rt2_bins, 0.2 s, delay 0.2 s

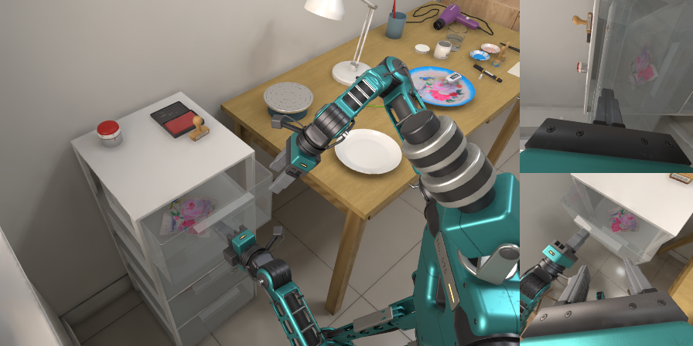R 438 -237 975, 53 1 -85, 2 -100 0, 62. L 574 -168 848, 69 -70 -18, -13 13 -98, 0. Camera 425 453 1702, 5 -69 -72, -100 -8 0

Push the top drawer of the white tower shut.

0 128 128 128 128 128 128 87 141 115 128 128 128 128 254
